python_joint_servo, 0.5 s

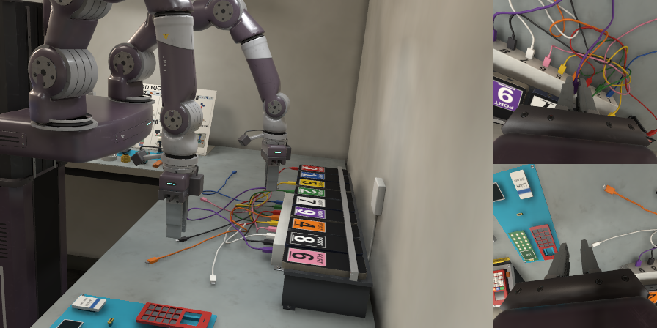R joints 13 17 42 113 -1 8 -11, 326 -252 139, 0 0 -100, 1 100 0, 25. L joints -4 40 27 86 -1 25 23, 478 159 120, 2 1 -100, -31 95 0, 12. Torso joints 757. Base. Camera 558 -1113 523, -12 96 -26, 99 14 8
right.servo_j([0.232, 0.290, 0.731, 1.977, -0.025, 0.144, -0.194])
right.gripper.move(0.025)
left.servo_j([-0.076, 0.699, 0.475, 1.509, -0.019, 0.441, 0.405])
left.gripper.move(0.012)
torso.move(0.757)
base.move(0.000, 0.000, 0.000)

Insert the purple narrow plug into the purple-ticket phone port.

right.servo_j([0.231, 0.290, 0.731, 1.976, -0.021, 0.145, -0.197])
left.servo_j([-0.313, 0.829, 0.412, 1.348, -0.002, 0.527, 0.321])
left.gripper.move(0.000)
